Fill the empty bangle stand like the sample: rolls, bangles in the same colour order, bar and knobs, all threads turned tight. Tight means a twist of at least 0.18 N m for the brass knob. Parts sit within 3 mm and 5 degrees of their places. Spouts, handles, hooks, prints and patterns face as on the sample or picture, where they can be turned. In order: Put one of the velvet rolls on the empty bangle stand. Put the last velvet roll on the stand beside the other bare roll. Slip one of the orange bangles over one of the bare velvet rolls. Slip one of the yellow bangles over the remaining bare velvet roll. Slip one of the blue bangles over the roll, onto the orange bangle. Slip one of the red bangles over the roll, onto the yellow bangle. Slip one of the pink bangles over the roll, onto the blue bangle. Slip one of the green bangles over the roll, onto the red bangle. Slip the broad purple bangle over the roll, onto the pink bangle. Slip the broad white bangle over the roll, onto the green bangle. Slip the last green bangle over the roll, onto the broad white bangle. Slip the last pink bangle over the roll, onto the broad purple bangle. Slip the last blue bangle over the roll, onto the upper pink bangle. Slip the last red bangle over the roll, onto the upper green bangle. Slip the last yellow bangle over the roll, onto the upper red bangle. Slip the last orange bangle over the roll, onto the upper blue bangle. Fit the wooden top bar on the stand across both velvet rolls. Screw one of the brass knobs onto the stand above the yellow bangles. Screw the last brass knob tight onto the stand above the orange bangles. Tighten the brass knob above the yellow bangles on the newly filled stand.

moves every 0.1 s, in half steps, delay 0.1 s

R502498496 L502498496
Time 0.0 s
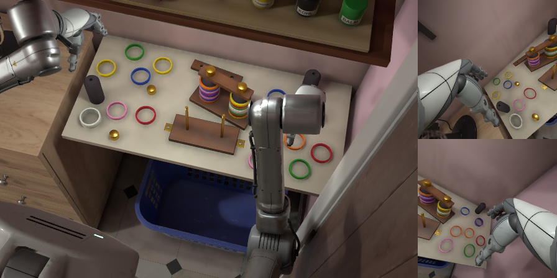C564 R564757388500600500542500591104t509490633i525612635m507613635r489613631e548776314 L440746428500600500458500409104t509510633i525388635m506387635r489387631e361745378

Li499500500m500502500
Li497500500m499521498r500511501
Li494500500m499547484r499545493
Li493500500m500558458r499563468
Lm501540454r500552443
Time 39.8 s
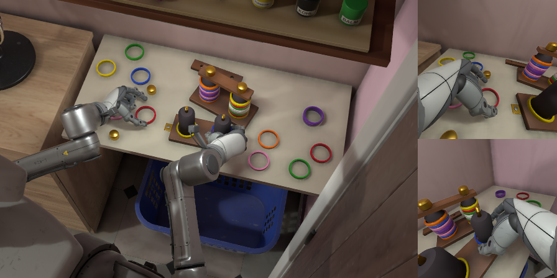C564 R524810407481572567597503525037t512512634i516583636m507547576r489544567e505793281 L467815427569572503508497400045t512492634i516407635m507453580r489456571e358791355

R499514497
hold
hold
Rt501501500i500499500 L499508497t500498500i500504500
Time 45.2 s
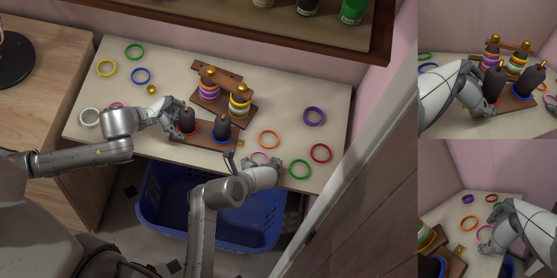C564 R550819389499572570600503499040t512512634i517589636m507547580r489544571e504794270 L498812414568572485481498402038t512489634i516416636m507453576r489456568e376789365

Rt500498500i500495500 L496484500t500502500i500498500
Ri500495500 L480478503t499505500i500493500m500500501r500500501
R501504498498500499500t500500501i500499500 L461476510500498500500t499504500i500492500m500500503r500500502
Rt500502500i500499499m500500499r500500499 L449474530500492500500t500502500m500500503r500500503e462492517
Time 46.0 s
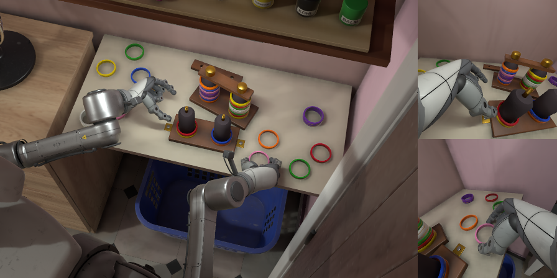C564 R550819389499572570600503499037t512513634i516584635m507547577r489544569e504794270 L486804428570571494495497400046t512493634i516407636m507453580r489457571e370787369

R498460499i500497500 L494490600500462500500
R491434504501494498500e523494507 L482492596502460501500
R484418510500488500500e536490509 L471494588502460501500e537484524
R478408513500480500500e546486515 L458500582502460501500e517480533
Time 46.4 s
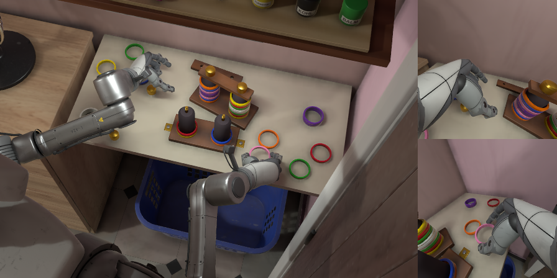C564 R549809390497572570600503501037t512513634i516584636m507547576r489544568e506793270 L484803450568572513522497403045t512492634i516407636m507453580r489456571e381785372

R472402519500476500500e553482520 L447504578502462501500e511484526
R469400522500474500500e557480529 L431508573500462500500e510492512
R468398524500472500500e558476536 L422512566500462500500e507496504
R461408527500470500500e555476542 L420516560502462501500e504498505
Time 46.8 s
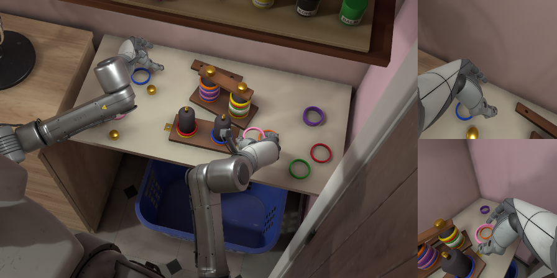C564 R543789394485572568598503519037t512513634i516584636m507547576r489544568e516790274 L471804468562572532548497413045t512492634i516407636m507453580r489456571e383782377

R451424535500468500500e548476547 L424518558502462501500e508496506
R440464543500468500500e530484542 L439528545500466500500e515496505
R434500545500470500500e512490533 L459536533500472500500e520494506
R445518537500478500500 L477540519502478501500e517490511
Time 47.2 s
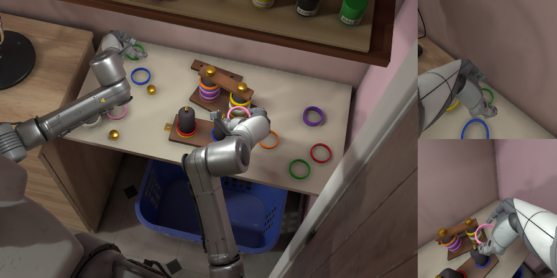C564 R529778404469572562590502543037t512513634i516584636m507547576r489544568e526785284 L456810481551572547571497429045t512492634i516407636m507453580r489456571e385782378

R463520524502486501500 L487536512502484501500e511486517
R481512511502492501500 L494522504e506490514
hold
hold
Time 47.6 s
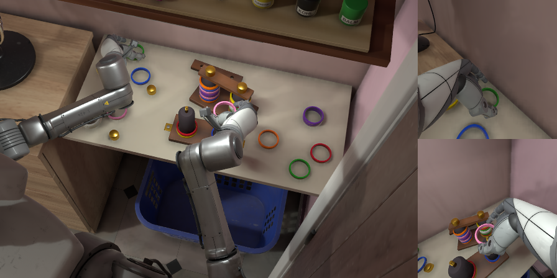C564 R524781407464572560587502549037t512513634i516584636m507547576r489544568e525785286 L454816483547572552575497434045t512492634i516407636m507453580r489456571e386780379

hold
L498498499
hold
R498502499 L498498499500498500500
R496518498
R495538497 L499498497500500500500
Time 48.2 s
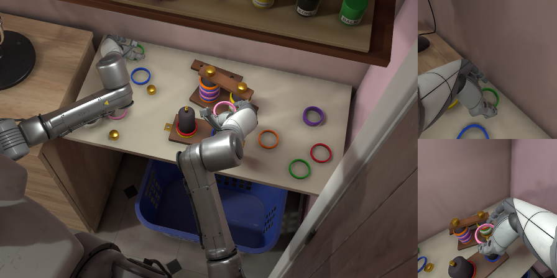C564 R524781407464572560587502549037t512513634i516584636m507547576r489544568e525785285 L454816483547572552576497435045t512492634i516407636m507453580r489456571e386780380

R496554498
R496562498
R499568497
R499568497t499503500e481510484
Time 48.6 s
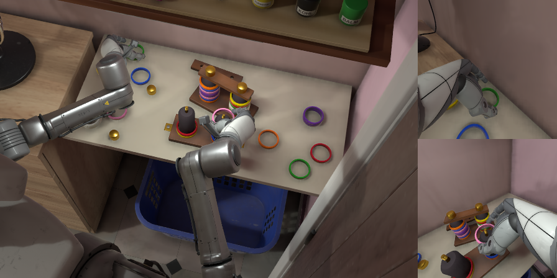C564 R524792407464572560587503549037t512513634i516584636m507547576r489544568e521788282 L454816483547572552576497435045t512492634i516407636m507453580r489456571e386780380

R499566497t499503500e484508487
R499560497t499503500e482508491
R499544497t499503500e485506495
R499528497t499503500e491504500
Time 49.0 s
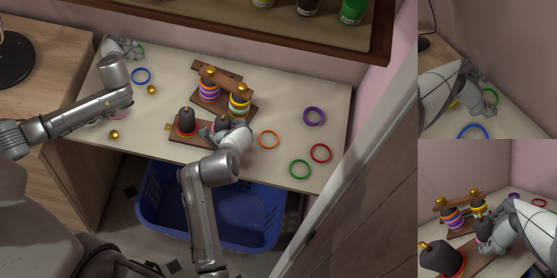C564 R524806407464572560587503549037t512513634i516584636m507547576r489544568e517790278 L454816483547572552576497435045t512492634i516407636m507453580r489456571e386780380

R498512499t499503500
Rt499503500
Rt499503500
Rt499503500
Rt499502500 Lt500501500i500499500
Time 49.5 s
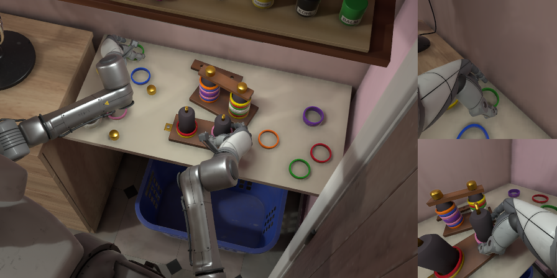C564 R524810407464572560587503549037t512513634i516584636m507547576r489544568e515790277 L454816483547572552576497435045t512492634i516407636m507453580r489456571e386780380

Rt499501500i500499500 L498502499t500497500i500503500
Rt500501500i500501500 L498510499
Rt500499500 L501516498i500504500
Ri500501500 L501518498t500497500i500504500
R499494497t500498500i500501500 L499512497i500504500
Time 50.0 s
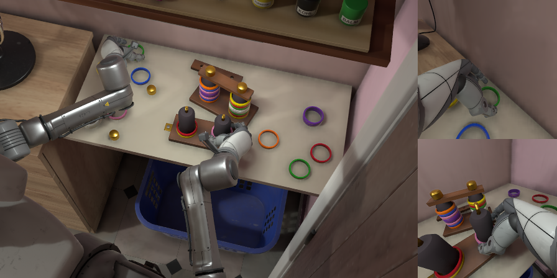C564 R524810407464572560587503549038t512513634i516585636m507547576r489544568e515790277 L454818483547572552576497435041t512489634i516410636m507453580r489456571e386780379

R499486497t500498500i500502500 Lt500497500i500504500
R505480489t499495500i500506500m500500501r500500501 Li500505500
R514478473t499496500i500507500m500500502r500500502 Lt500497500i500505500
R533478465500504500500t500498500m500500503r500500502 Lt500501500i500501500
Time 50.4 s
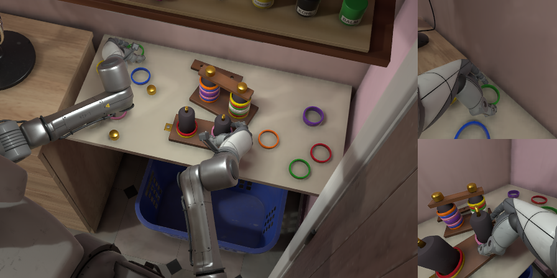C564 R524808406464572560587502549042t512510634i516588636m507547576r489544568e516790277 L455819482547571552576497435038t512488634i516415636m507453580r489456571e387780379

R558476466500508500500t500501500m500500503r500500502 Lt500499500i500502499m500500499r500500499
R576480487500512500500e537484498 Lm500500498r500500498
R585492519500516500500r500500501e532486530 Lt500497500i500503500m500500497
R592500540500520500500e520488553 L498490499r500500498
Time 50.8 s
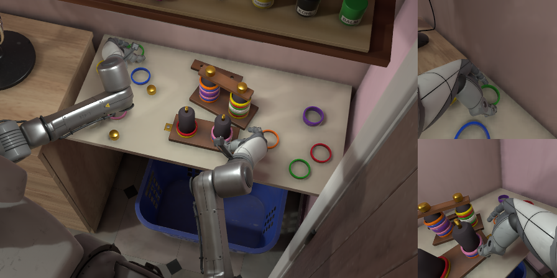C564 R536803401468572562590503544046t512508634i516593636m507547580r489543571e522788272 L454819482547571552576497435037t512488634i516416635m507453579r489456570e387780379

R592502545500522500500e513490563 L499468497m500500498
R591500542498524499500e512490564 L505444487500506500500
R590500539498524499500e511488566 L513428471500514500500
R592498540501522498500e511482571 L524420454502524501500
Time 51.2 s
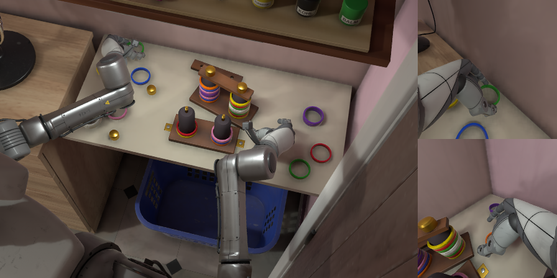C564 R556804410477572565595503530045t512509634i516593636m507547580r489543571e526785283 L455813482548572550575497434037t512488634i516416636m507453576r489456568e385781379

R591500542501522498500e512478573 L534420443500530500500
R588502543501522498500e510476577 L538420439500534500500
R586506542501524498500e507474578 L539420437500534500500
R573514533498522499500 L538422434500536500500e481492515
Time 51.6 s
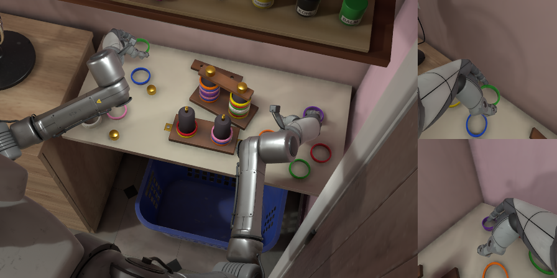C564 R577804419487572569599503515045t512509634i516593636m507547580r489543571e529781297 L462796470557572540560497420037t512488634i516416636m507453576r489456568e380781378

R553526523498518499500 L541424433500536500500e486490520
R531534514501514498500 L543430428500536500500e493488519
R517536506501512498500 L549442422498538499500e497490514
R508526502501508498500 L553456415498540499500e500492509
